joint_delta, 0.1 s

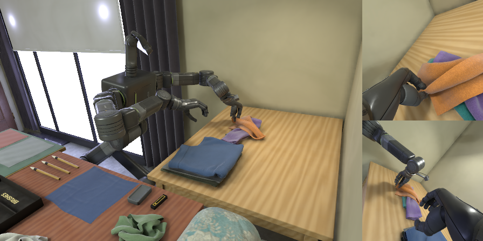R joints 106 47 -91 135 -142 47 -114, 451 -8 937, 33 34 -88, 62 63 47, 36, tips 15 21 124, 21 72 125, 4 73 125, -12 73 121, -27 76 109. L joints 94 43 -85 100 53 -106 111, 560 264 823, -2 -3 -100, -52 -86 3, 0, tips 14 -41 124, 23 -51 126, 7 -51 126, -12 -47 122, -27 -48 109. Torso joints 171. Base. Camera 916 -1047 1413, -44 81 -40, 89 45 -7

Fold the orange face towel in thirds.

R500500500500500500500501t500500500i500500500m500501500r500500500l500500500 L520508506498500509450500t507459474i495526486m498513493r500500500l500500500 B500500500
